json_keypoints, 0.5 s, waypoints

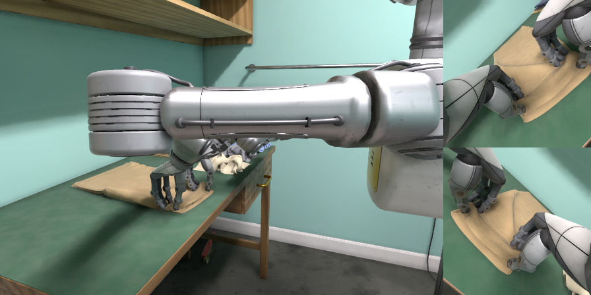R 614 -70 819, 5 0 -100, 98 19 5, 27, tips 13 17 135, 25 59 136, 7 59 135, -11 59 132. L 620 69 820, 2 0 -100, -97 22 -2, 16, tips 15 -31 135, 25 -62 136, 7 -63 135, -11 -55 132. Base. Camera 178 702 1171, 40 -88 -25, -91 -41 -1
{"right": {"points": [608.0, -70.6, 939.4, 590.7, -74.5, 818.4, 636.4, -65.5, 820.6], "thumb": [12.9, 16.6, 134.6], "index": [25.0, 59.4, 135.7], "middle": [6.8, 59.3, 135.3], "ring": [-11.1, 58.7, 131.5]}, "left": {"points": [618.0, 69.6, 939.8, 602.6, 73.0, 819.5, 637.5, 65.1, 820.1], "thumb": [15.2, -30.7, 135.2], "index": [25.3, -62.3, 136.1], "middle": [6.5, -62.9, 135.5], "ring": [-11.3, -54.7, 131.5]}, "base": [0.0, 0.0, 0.000]}

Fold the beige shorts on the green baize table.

{"right": {"points": [608.3, -70.9, 936.3, 602.7, -72.3, 815.9, 625.9, -67.8, 817.0], "thumb": [15.0, 34.5, 131.6], "index": [23.5, 48.2, 133.4], "middle": [6.0, 52.7, 134.0], "ring": [-11.1, 52.1, 131.6]}, "left": {"points": [618.6, 69.9, 937.6, 610.5, 71.6, 817.5, 630.0, 67.2, 817.8], "thumb": [16.3, -34.2, 134.3], "index": [24.6, -51.3, 134.7], "middle": [6.7, -52.9, 135.3], "ring": [-11.3, -52.2, 130.9]}, "base": [0.0, 0.2, 0.000]}
